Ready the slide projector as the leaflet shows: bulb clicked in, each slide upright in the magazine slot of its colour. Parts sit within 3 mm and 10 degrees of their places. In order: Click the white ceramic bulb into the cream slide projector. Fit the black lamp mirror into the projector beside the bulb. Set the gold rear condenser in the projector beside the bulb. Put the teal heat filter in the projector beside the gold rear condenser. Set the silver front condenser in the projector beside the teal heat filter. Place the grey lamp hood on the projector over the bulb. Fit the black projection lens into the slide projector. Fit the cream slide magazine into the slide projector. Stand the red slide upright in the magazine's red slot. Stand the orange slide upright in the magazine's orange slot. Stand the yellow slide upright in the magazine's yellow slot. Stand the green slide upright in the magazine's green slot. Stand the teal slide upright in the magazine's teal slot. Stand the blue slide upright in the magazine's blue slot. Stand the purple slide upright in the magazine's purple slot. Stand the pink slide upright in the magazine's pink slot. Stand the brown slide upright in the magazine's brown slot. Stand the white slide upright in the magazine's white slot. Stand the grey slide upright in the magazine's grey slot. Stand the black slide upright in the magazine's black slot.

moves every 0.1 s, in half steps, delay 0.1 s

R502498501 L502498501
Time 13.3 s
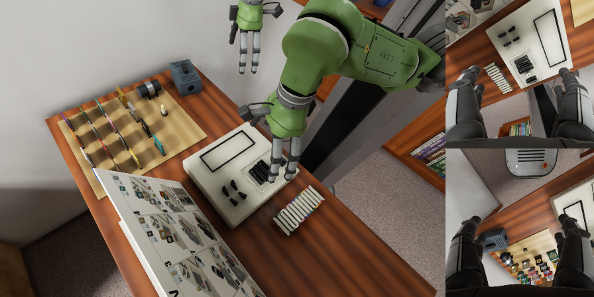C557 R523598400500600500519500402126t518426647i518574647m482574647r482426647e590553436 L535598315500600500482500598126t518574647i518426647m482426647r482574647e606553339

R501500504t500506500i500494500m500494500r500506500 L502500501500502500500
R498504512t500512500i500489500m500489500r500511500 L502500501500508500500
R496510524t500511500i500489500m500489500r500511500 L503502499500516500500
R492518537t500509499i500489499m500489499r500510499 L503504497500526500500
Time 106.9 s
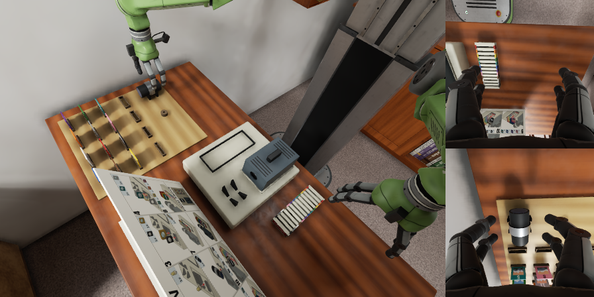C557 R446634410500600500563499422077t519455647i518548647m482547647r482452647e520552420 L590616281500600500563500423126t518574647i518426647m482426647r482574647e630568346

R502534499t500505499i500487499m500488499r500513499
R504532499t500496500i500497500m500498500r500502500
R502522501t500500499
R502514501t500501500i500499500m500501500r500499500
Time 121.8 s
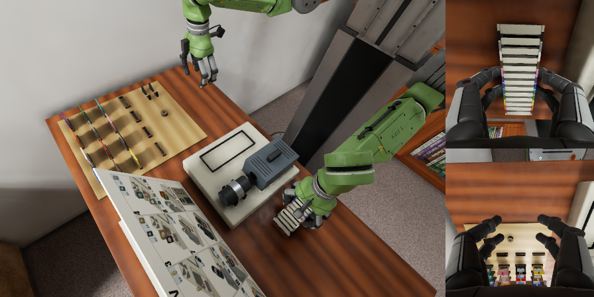C557 R490616394500600500564500423059t519462647i518538647m482538646r482462646e561560423 L568648297500600500437500577052t518534646i518465646m482465646r482534646e626567345

L501454502t500489498i500516497m500516497r500485497
Re500498500 L497432503500504500500t500490498i500514497m500514497r500487497e505496504
L494414507500512500500t500491499i500513498m500513498r500487498
L486406513500526500500r500488498
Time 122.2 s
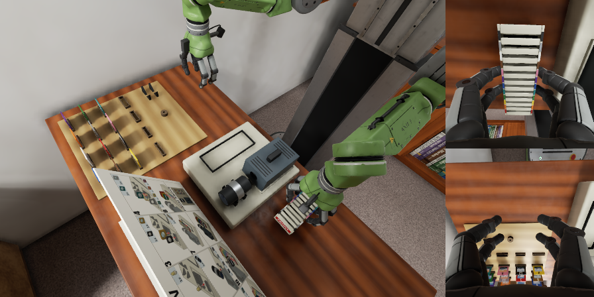C557 R490616394500600500564500423059t519462647i518538647m482538646r482462646e561560423 L567638297499600500437500578053t518534646i518465646m482465646r482534646e627566346

L475404520502544501500
L469418528502558499500t500491498
L464440531502564499500i500512498m500512498r500488498
L462458530502568499500t500492498r500489498
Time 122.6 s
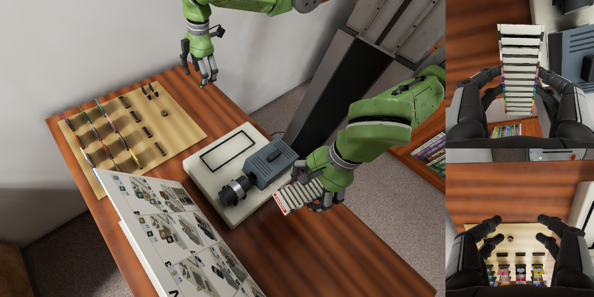C557 R490616394500600500564500423059t519462647i518538647m482538646r482462646e561560423 L563619301499600500463500593053t518534647i518465646m482465646r482534646e627562345

L462468530504570501500
L461478532504570501500r500488498
L461482532502568501500t500491499i500513498m500513498r500487498
L463488533502566499500t500490498i500514497m500514497
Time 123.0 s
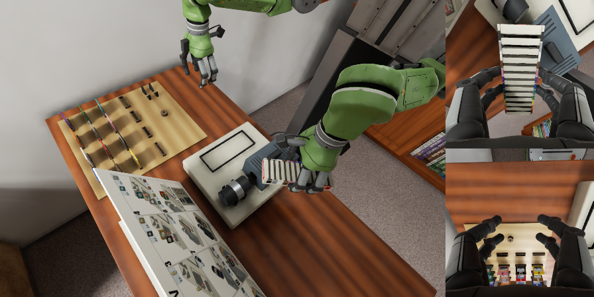C557 R490616394500600500564500423059t519462647i518538647m482538646r482462646e561560423 L554612308499600502514498599053t518534646i518465646m482465646r482534646e622560344

L463490533504568499500
L463494533504568501500
L463496533502568501500i500513498m500513498
L462498530502566499500
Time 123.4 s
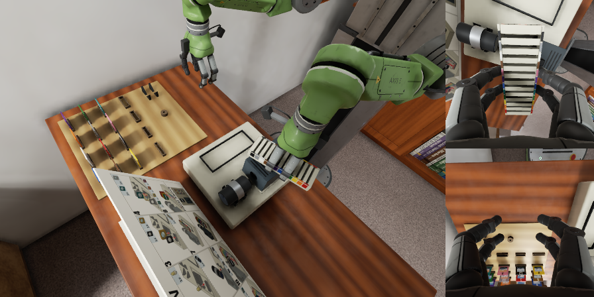C557 R490616394500600500564500423059t519462647i518538647m482538646r482462646e562560423 L546610315501600504561496579053t518534647i518465646m482465646r482534647e615560342

L464500531502566499500
L463500533502568499500
L463502533502568499500
L461504532502568501500
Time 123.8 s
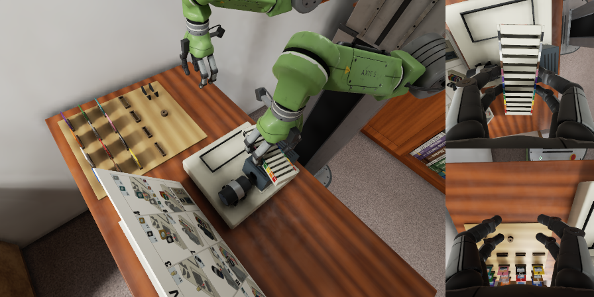C557 R490616394500600500564500423059t519462647i518538647m482538646r482462646e562560423 L537610322505600503592494539053t518534646i518465646m482465646r482534647e608559342

L463508533502566501500t500491499r500488498
L463512533502568499500
L464514531501568498500
L464518531500568500500
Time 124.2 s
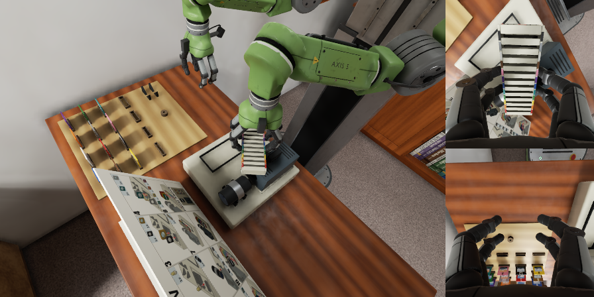C557 R490616394500600500564500423059t519462647i518538647m482538646r482462646e562560423 L529613329507600502599493488053t518534647i518465646m482465646r482534647e599559343

L463522533500568500500t500492498i500512498m500512498
L466530532501564498500r500489498
L471540527500558500500i500511498m500511498
L477544520500546500500i500512498m500512498
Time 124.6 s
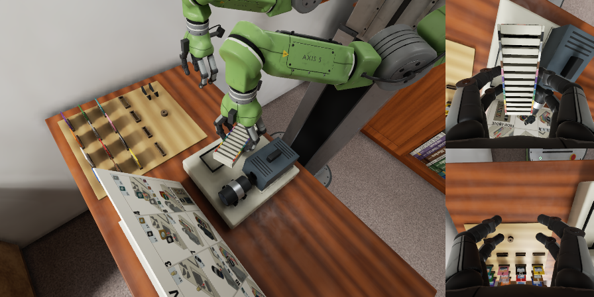C557 R490616394500600500564500423059t519462647i518538647m482538646r482462646e562560423 L520618336509600498581491442053t518534647i518465646m482465646r482534647e591558345

L487544515499530502500i500513498m500513498r500488498
L494536507499516502500t500491499r500487498
L501526502t500491498r500487497
L502514501
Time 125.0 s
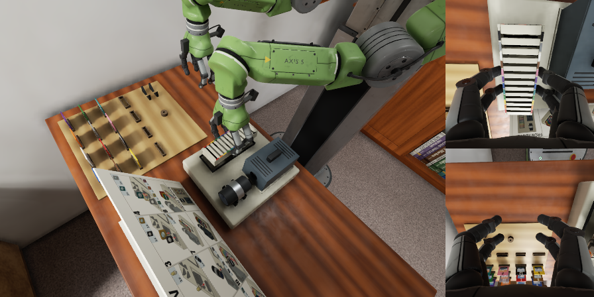C557 R490616394500600500564500423059t519462647i518538647m482538646r482462646e562560423 L516628339509599495563490423053t518534647i518465646m482465646r482534647e587558347

hold
L502500501
hold
hold
hold
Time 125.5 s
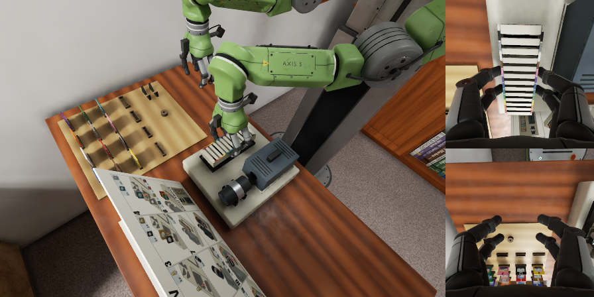C557 R490616394500600500564500423059t519462647i518538647m482538646r482462646e562560423 L516630339509600495563491423053t518534646i518465646m482465646r482534646e587558347

hold
hold
hold
L504498499
L505498497
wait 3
L506506502502502501500
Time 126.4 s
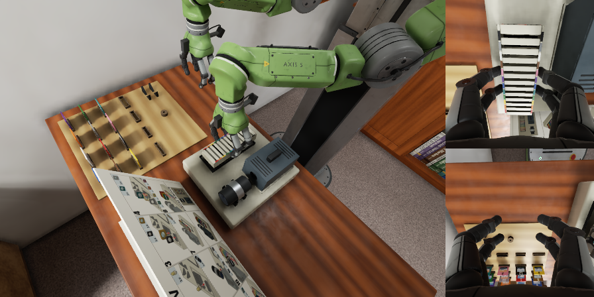C557 R490616394500600500564500423059t519462647i518538647m482538646r482462646e562560423 L516630339509600495563491423053t518534646i518465646m482465646r482534646e588559347

L508514502
L506514502
L500508500
L496504499
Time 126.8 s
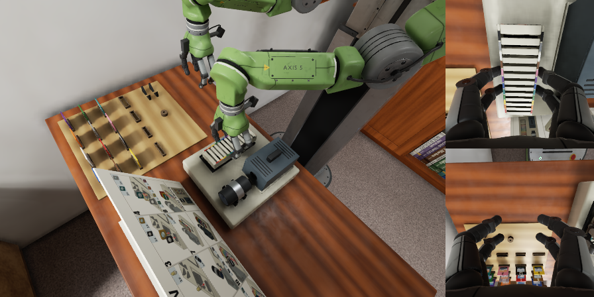C557 R490616394500600500564500423059t519462647i518538647m482538646r482462646e562560423 L517633339509600496563492423053t518534646i518465646m482465646r482534646e588559347

L494502500
L498500501503500505500
L502502501504502507500
L505506497504500507500
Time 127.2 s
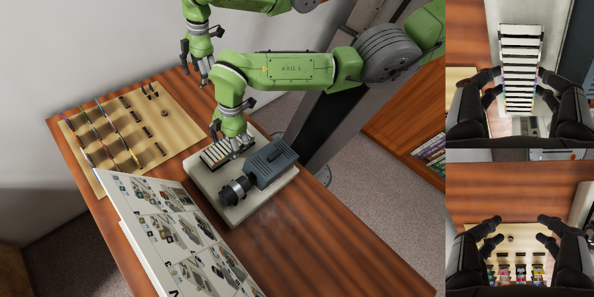C557 R490616394500600500564499423059t519462647i518538647m482538646r482462646e562560423 L516634339507600497563494422053t518534646i518465646m482465646r482534646e587559346

L507508498504500507500i500514497m500514497
L507506498504500507500
L506504500504500507500
hold
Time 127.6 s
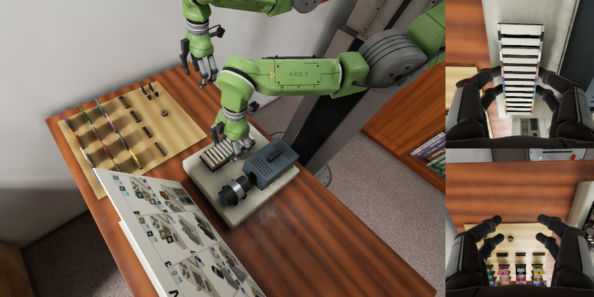C557 R490616394500600500564500423059t519462647i518538647m482538646r482462646e562560423 L516635339502600500563499422053t518534646i518465646m482465646r482534646e591561346

L504500499
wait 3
Lt500495499i500508499m500507499r500493499
Lt500501500i500501500m500501500r500499500
Li500499500m500499500r500501500
L502498501t500502500i500499500m500499500r500502500
Lt500502500i500498500m500498500r500502500
